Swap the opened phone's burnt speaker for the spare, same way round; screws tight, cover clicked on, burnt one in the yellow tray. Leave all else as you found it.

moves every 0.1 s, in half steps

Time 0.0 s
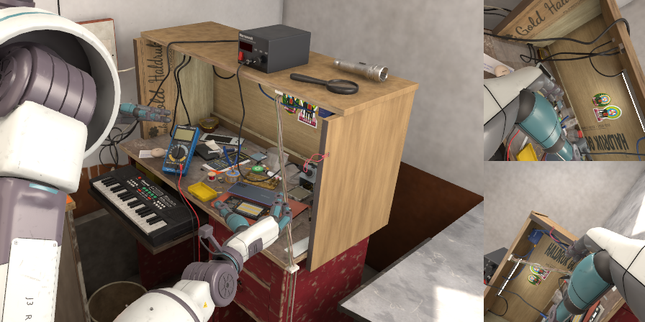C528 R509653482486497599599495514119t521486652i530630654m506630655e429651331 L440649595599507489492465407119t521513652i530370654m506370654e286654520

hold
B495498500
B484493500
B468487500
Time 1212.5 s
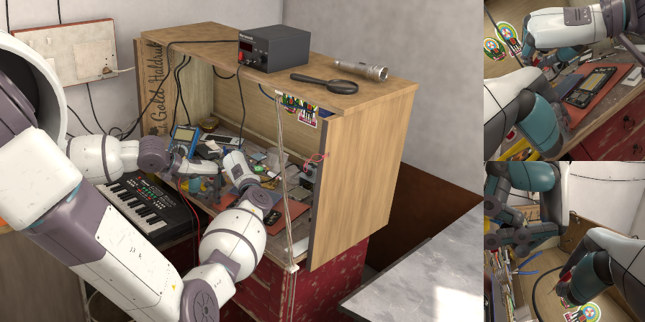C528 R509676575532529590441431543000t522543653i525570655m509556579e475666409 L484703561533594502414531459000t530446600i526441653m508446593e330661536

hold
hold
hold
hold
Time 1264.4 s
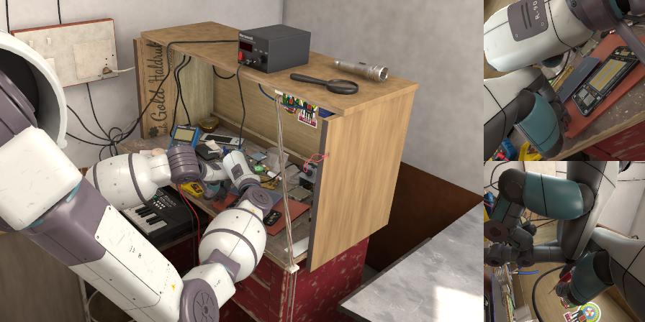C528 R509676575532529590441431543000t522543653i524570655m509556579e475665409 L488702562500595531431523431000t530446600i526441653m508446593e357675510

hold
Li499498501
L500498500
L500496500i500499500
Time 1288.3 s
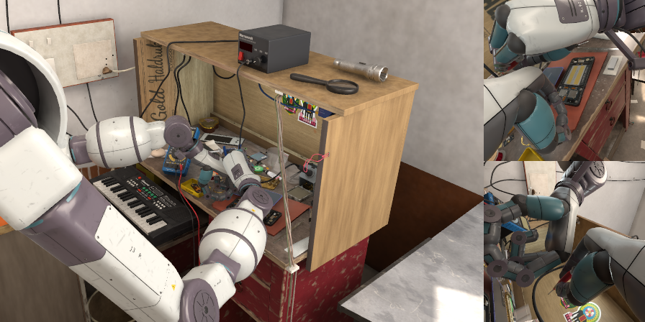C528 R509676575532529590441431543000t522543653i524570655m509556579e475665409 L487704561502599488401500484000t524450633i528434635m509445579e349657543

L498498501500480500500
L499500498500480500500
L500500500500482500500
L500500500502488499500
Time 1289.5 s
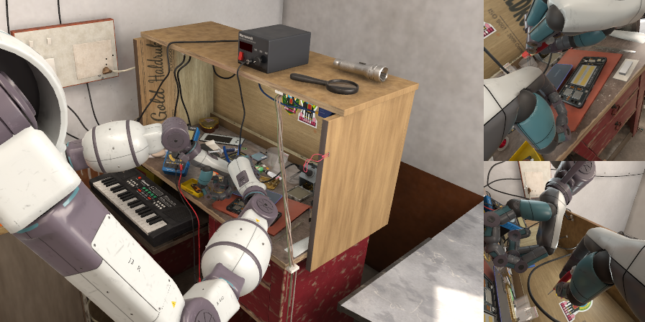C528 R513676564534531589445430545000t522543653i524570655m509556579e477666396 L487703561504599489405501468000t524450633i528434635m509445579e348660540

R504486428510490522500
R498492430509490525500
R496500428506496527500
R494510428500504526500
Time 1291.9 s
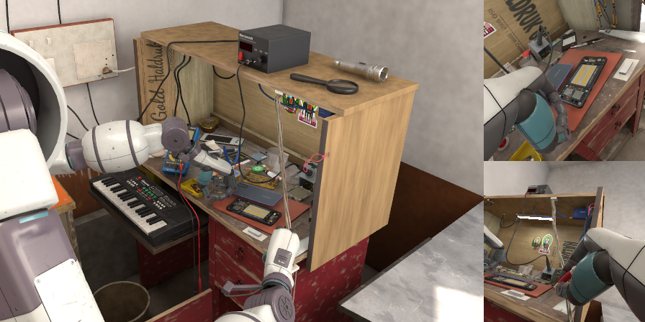C528 R529689493508550586537418544000t522543653i524570655m509556579e464661338 L486704561504599489405500468000t524450633i528434635m509445579e348660540

L516500487500502500500
L531500478
L539500472501504502500
L537500473
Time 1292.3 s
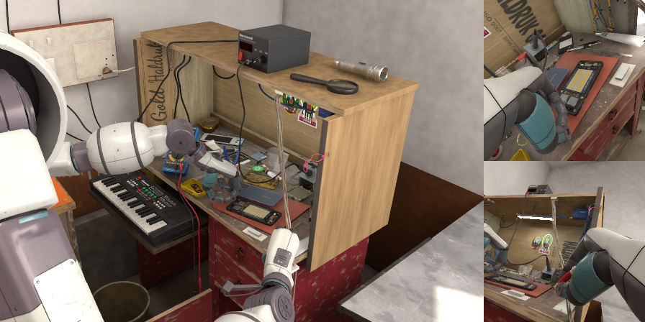C528 R529689493508550586537418544000t522543653i524570655m509556579e464661338 L491704558504599489405500469000t524450633i528434635m509445579e353661539

L537498473500504500500
Rt500509498 L536500474
L539498475
L539498475500502500500
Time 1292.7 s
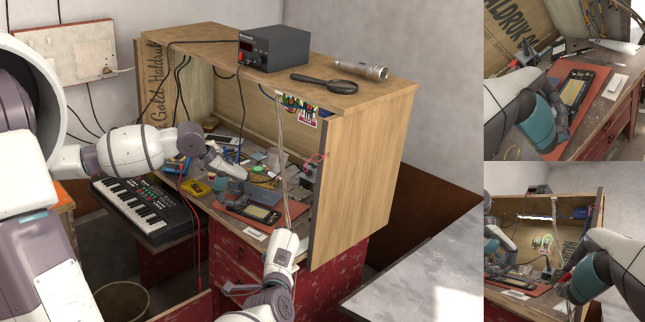C528 R529688493508550586536418544000t521543653i524570655m509556579e464661338 L499703553503599489404500471000t524450633i528434635m509445579e360662536

L540500477
L539500479
L541500478
L541500478
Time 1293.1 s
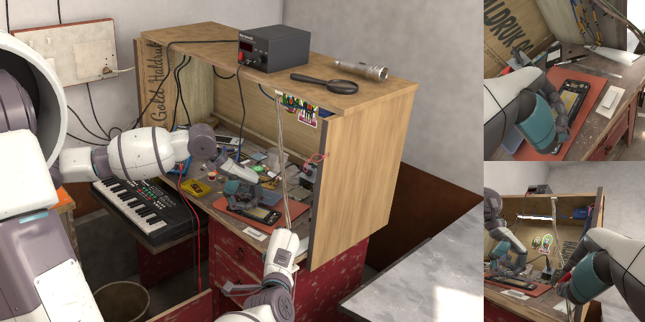C528 R529689493508550586536418544000t521543653i524570655m509556579e464661338 L507703548503599488404500472000t524450633i528434635m509445579e368662534

L539502479
L538498482
L540498488
L539500494
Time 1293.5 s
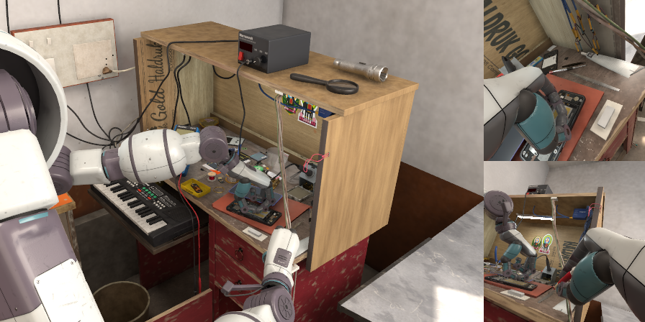C528 R529689493508550586536418544000t521543653i524570655m509556579e464661338 L514703545503599488404500472000t524450633i528434635m509445579e376662532

L537502502
L537500509
L535500518
L534502526
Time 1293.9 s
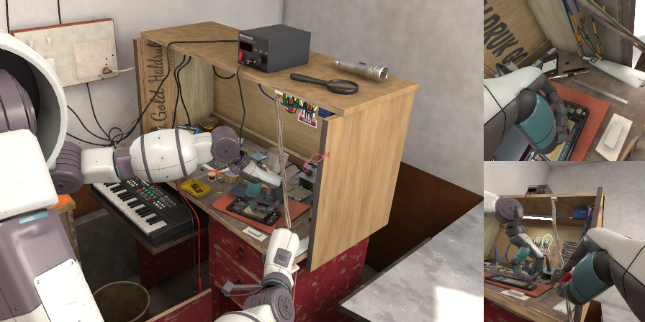C528 R529688493508550586536418544000t521543653i524570655m509556579e464661338 L522704545503599488404500472000t524450633i528434635m509445579e383659531

L533500529
L531502530
L520500520
hold
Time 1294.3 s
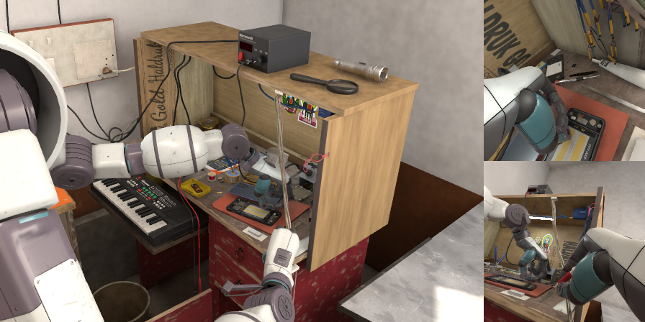C528 R529689493508550586536418544000t521543653i524570655m509556579e464661338 L529704551503599488404499472000t524450633i528434635m509445579e390656533

hold
hold
Rt502509497
hold
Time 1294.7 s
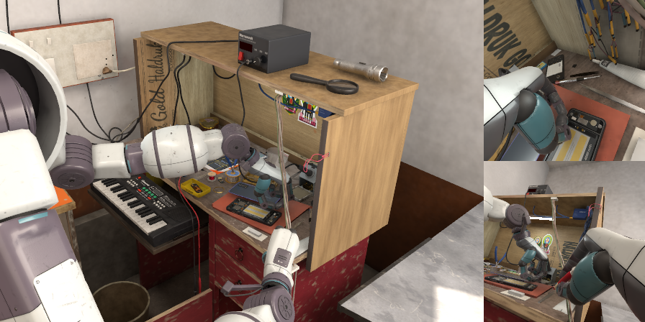C528 R529688493508550586536418544000t521543653i524570655m509556579e464661338 L529704551503599488404500472000t524450633i528434635m509445579e390656532

hold
hold
hold
hold
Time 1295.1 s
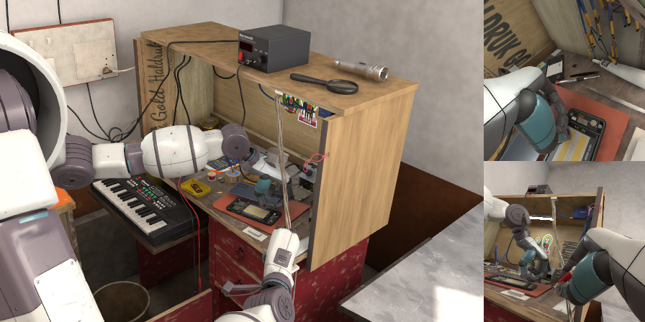C528 R529688493508550586536418544000t521543653i524570655m509556579e464661338 L529704551503599488404500472000t524450633i528434635m509445579e390656532

L504500495
L508502490
L510502486
L508502487
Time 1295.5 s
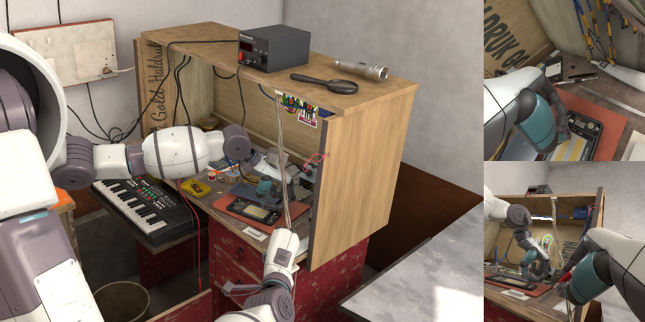C528 R529689493508550586536418544000t521543653i524570655m509556579e464661338 L530704550503599488404500472000t524450633i528434635m509445579e391656532

L506502491
L503506493
hold
hold
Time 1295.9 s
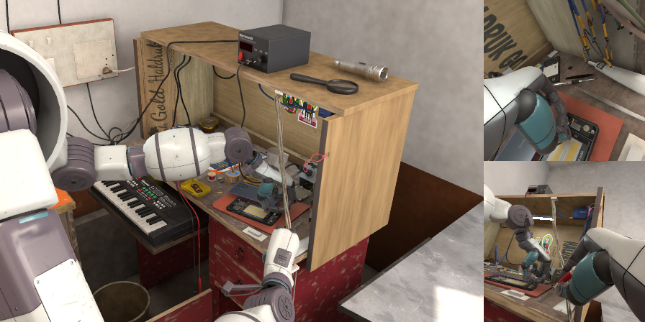C528 R529689493508550586536418544000t521543653i524570655m509556579e464661338 L531705548503599488404500472000t524450633i528434635m509445579e392657531

hold
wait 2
L501502502
hold
L502502499
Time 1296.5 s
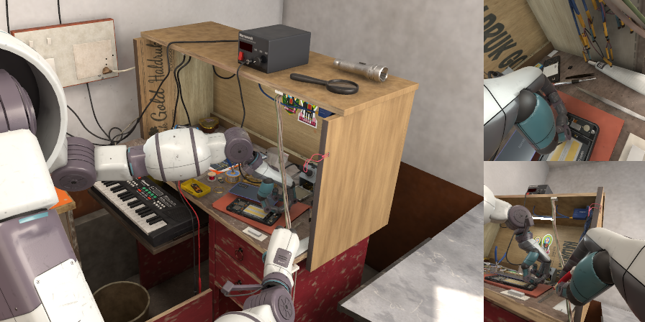C528 R529689493508550586536418544000t521543653i524570655m509556579e464661338 L531705548503599488404500472000t524450633i528434635m509445579e392657531

hold
hold
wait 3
L500502500
hold
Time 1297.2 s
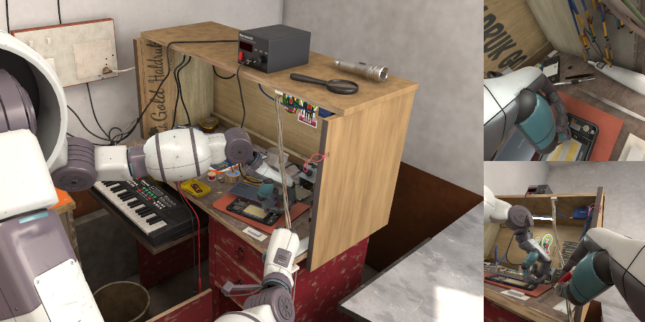C528 R529689493508550586536418544000t521543653i524570655m509556579e464661338 L531706548503599488404500472000t524450633i528434635m509445579e392657530

hold
hold
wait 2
L500502500
hold
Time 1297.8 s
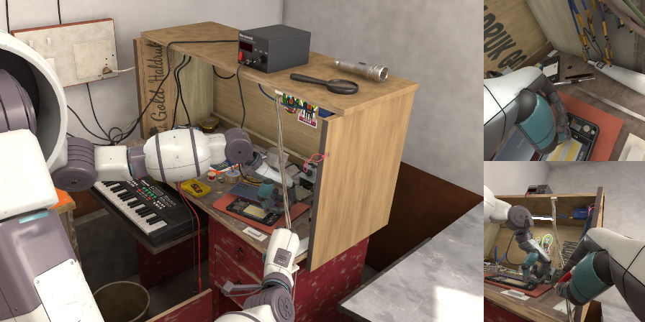C528 R529688493508550586536418544000t521543653i524570655m509556579e464661338 L531706548503599488404500472000t524450633i528434635m509445579e392657530

hold
hold
hold
hold
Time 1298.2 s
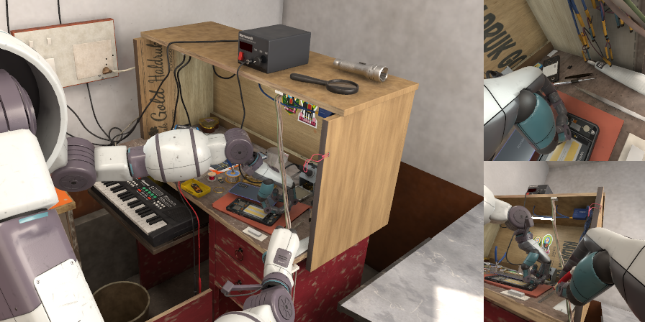C528 R529689493508550586536418544000t521543653i524570655m509556579e464661338 L531706548503599488404500472000t524450633i528435635m509445579e392657530

hold
hold
hold
Lt500497499i500503499
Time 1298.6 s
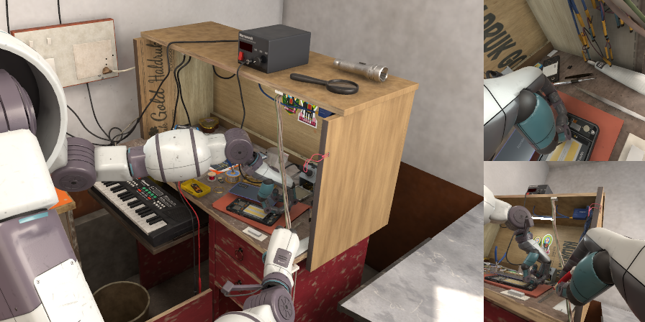C528 R529689493508550586536418544000t521543653i524570655m509556579e464661338 L531706548503599488404500472000t524450633i528435635m509445579e392657530

Lt500499500i500501500
Lt500501500i500499500
hold
Lt500502500i500498500
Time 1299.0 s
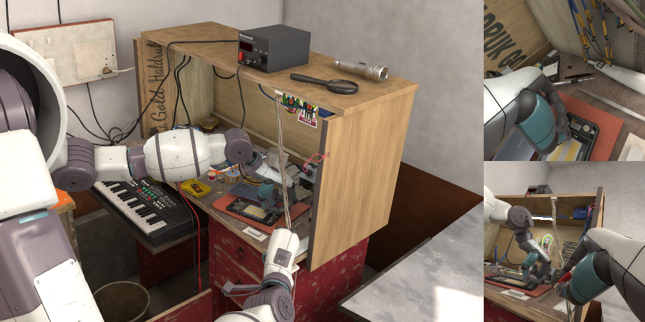C528 R529689493508550586536418544000t521543653i524570655m509556579e464661338 L531706548503599488404500472000t524451633i528434635m509445579e392657530

Lt500502500i500498500m500500501
Lt500504500i499495500
Lt500502500i499495500
Li499495500
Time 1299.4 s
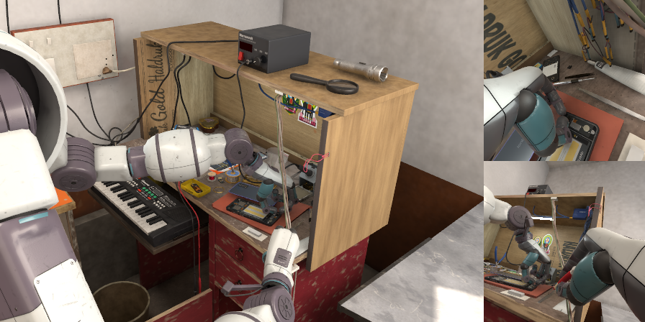C528 R529688493508550586536418544000t521543653i524570655m509556579e464661338 L531706548503599488404500472000t524454633i527429635m509445580e392657530

hold
Li501500500
Li501502500
hold
Li500501500
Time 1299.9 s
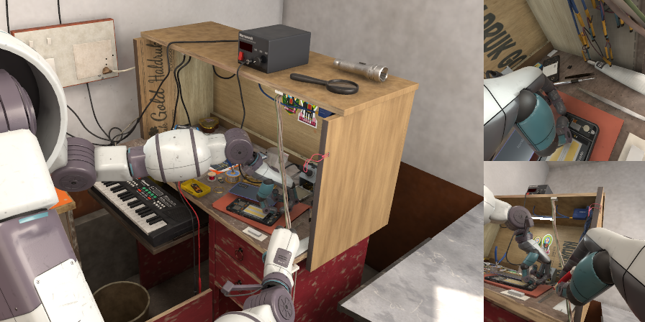C528 R529688493508550586536418544000t521543653i524570655m509556579e464661338 L531706548503599488404500472000t524454633i528429635m509445580e392657530

hold
Rt503509498
L500498500
L500494500
L500492500i499499500m500501504
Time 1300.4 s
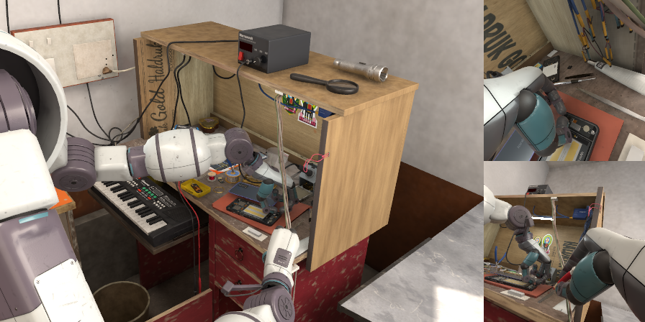C528 R529689493508550586536418544000t522543653i524570655m509556579e464661338 L531705548503599488404500472000t524454633i528429635m509445580e392657530

L498492501m500500507
L496496505t500501500m500501509
L493496512m500500503
L491498515m500500503
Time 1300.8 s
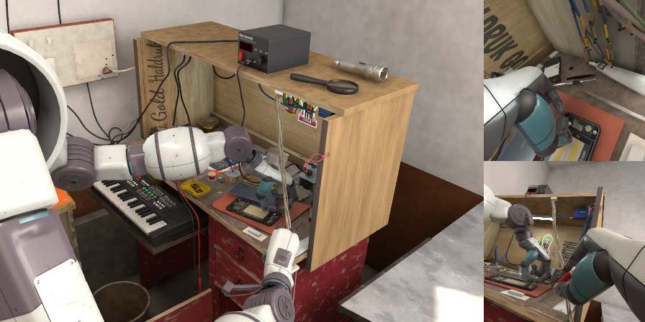C528 R529689493508550586536418544000t522543653i524570655m509556579e464661338 L530704549503599488404500472000t524455633i527428635m509446588e391656531

L488498518m500500503
L490500511m500501504
L496500505m500500503
hold
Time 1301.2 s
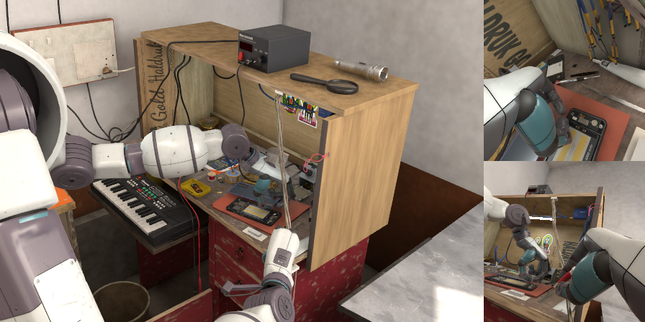C528 R529689493508550586536418544000t522543653i524570655m509556579e464661338 L529704551503599488404500472000t524455633i527428635m509446592e390656532

hold
hold
hold
Rt501509497
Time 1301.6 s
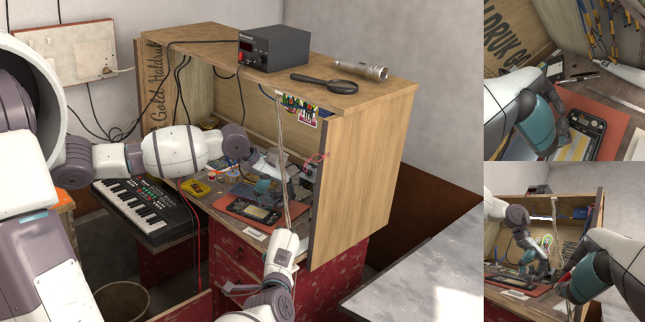C528 R529689493508550586536418544000t522543653i524570655m509556579e464661338 L529704551503599488404500472000t524455633i527428635m509446592e390656532

L501500497500498500500
L500498481500484500500
L496496464500470500500e489520476
L497496459500462500500e490518480
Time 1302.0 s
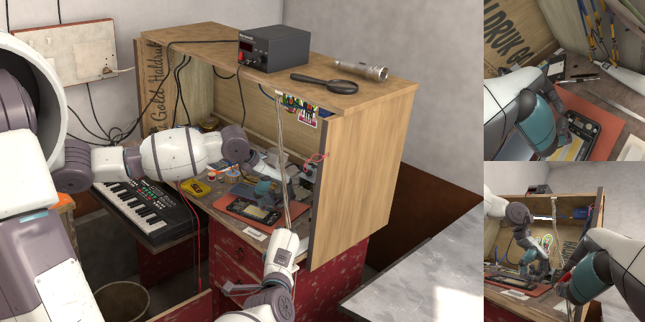C528 R529689493508550586536418544000t522543653i524570655m509556579e464661338 L529704549504599488406500465000t524455633i527428635m509446592e389658529

L499498465500460500500e497514478
L505500471500460500500e505508482
L507502474500460500500e511506481
L506502477502460499500e518510469
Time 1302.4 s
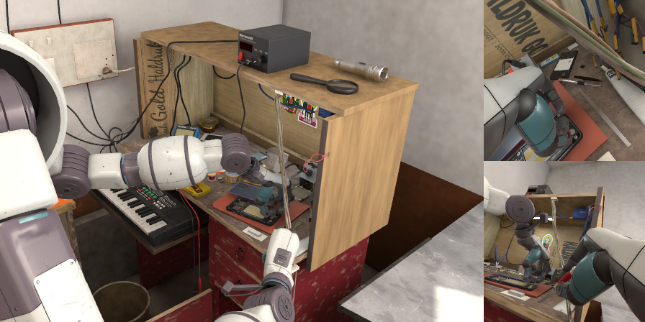C528 R529689493508550586536418544000t522543653i524570655m509556579e464661338 L529703542508599490422500437000t524455633i527428635m509446592e389660526

L505502475500460500500e523516454
L504502476501460502500e527514449
L506504477501462502500e529512450
L505514482501470502500e525508458
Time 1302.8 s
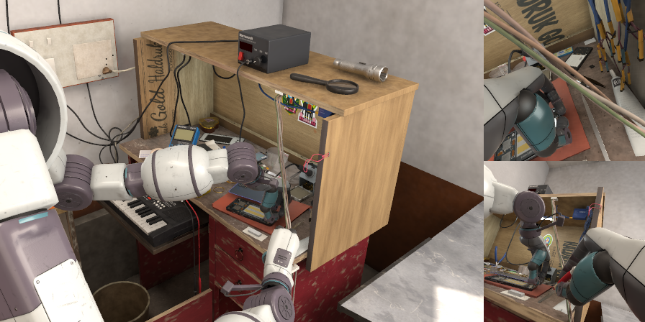C528 R529688493508550586536418544000t522543653i524570655m509556579e464661338 L530703537511599492442500418000t524455633i527428635m509446592e394663517

L504526488501478502500e517506467
L500522493
hold
hold
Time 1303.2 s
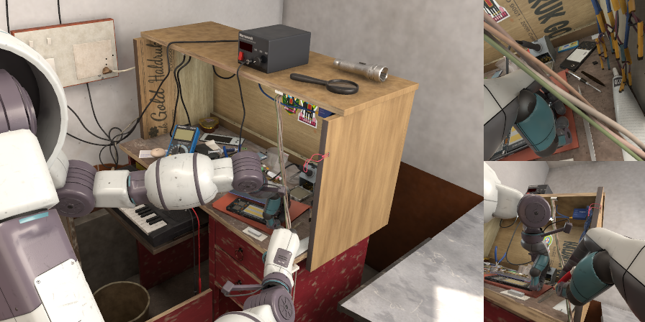C528 R529689493508550586536418544000t522543653i524570655m509556579e464661338 L531707536511599494451500413000t524455633i527428635m509446592e396664512

L500500500
hold
L497500502
L493500504
L490500507
